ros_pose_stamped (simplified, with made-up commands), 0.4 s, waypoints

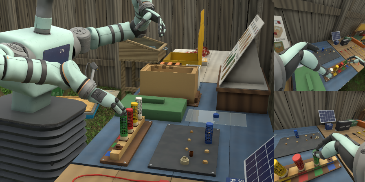R 514 -239 974, 37 58 -73, 85 -53 1, 2, tips 13 27 105, 14 46 104, 5 37 61. L 479 87 1186, -9 -78 -62, -99 2 13, 81, tips 13 10 103, 18 -89 104, 3 -89 105. Base. Camera 926 -1178 1351, -35 89 -29, 93 36 0
right_pose: {position: {x: 0.5137, y: -0.2389, z: 0.9745}, orientation: {x: -0.812, y: -0.452, z: -0.323, w: 0.177}}
right_gripper: {position: 0.0016}
right_thumb: {thumb_x: 0.0132, thumb_y: 0.0272, thumb_z: 0.1047}
right_index: {index_x: 0.0144, index_y: 0.0459, index_z: 0.1043}
right_middle: {middle_x: 0.0052, middle_y: 0.0369, middle_z: 0.0612}
left_pose: {position: {x: 0.4788, y: 0.0875, z: 1.1861}, orientation: {x: 0.651, y: -0.623, z: 0.261, w: 0.347}}
left_gripper: {position: 0.0806}
left_thumb: {thumb_x: 0.0127, thumb_y: 0.0103, thumb_z: 0.1033}
left_index: {index_x: 0.0178, index_y: -0.0890, index_z: 0.1043}
left_middle: {middle_x: 0.0034, middle_y: -0.0895, middle_z: 0.1053}
base: {forward: 0.0000, left: 0.0000, turn_left: 0.000}

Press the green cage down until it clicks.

right_pose: {position: {x: 0.5142, y: -0.2382, z: 0.9677}, orientation: {x: -0.814, y: -0.451, z: -0.318, w: 0.179}}
right_gripper: {position: 0.0005}
right_thumb: {thumb_x: 0.0127, thumb_y: 0.0292, thumb_z: 0.1037}
right_index: {index_x: 0.0134, index_y: 0.0473, index_z: 0.1049}
right_middle: {middle_x: 0.0052, middle_y: 0.0370, middle_z: 0.0609}
left_pose: {position: {x: 0.4811, y: 0.0870, z: 1.1850}, orientation: {x: 0.651, y: -0.623, z: 0.260, w: 0.347}}
base: {forward: 0.0001, left: 0.0001, turn_left: 0.000}
